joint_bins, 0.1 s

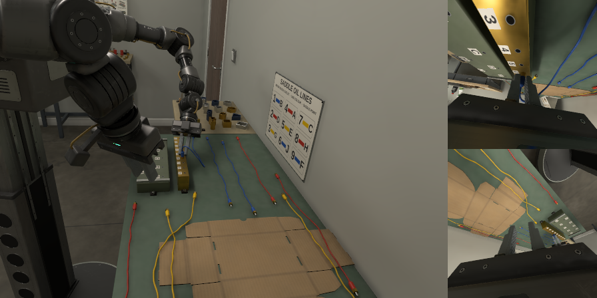R joints 122 66 -123 125 -56 13 81, 443 -324 1189, 14 38 -91, -94 34 0, 26. L joints 77 49 -122 109 -16 7 -129, 424 170 982, 1 -71 -71, 100 1 0, 11. Torso joints 922. Base. Camera 610 -804 1496, -3 90 -44, 99 8 9

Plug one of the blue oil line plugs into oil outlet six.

128 128 128 128 128 128 128 60 128 128 128 128 128 129 128 60 128 128 128 128
